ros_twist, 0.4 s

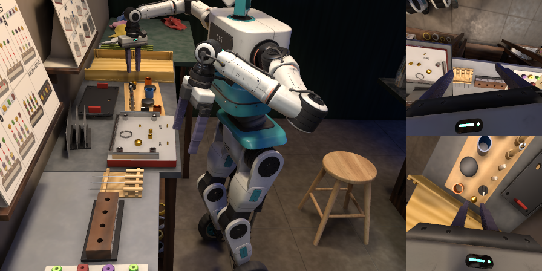R 353 -512 86, 1 0 -100, 97 23 1, 35. L 396 351 212, 21 0 -98, 0 100 0, 128. Base. Camera 746 1279 806, -35 -79 -51, -93 37 7

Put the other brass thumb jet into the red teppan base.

right_twist: {linear: {x: -0.003, y: 0.002, z: -0.030}, angular: {x: 0.00, y: 0.00, z: 0.00}}
right_gripper: {position: 0.035}
left_twist: {linear: {x: 0.000, y: 0.000, z: 0.000}, angular: {x: 0.00, y: 0.00, z: 0.00}}
left_gripper: {position: 0.128}
cmd_vel: {linear: {x: 0.000, y: 0.000}, angular: {z: 0.000}}
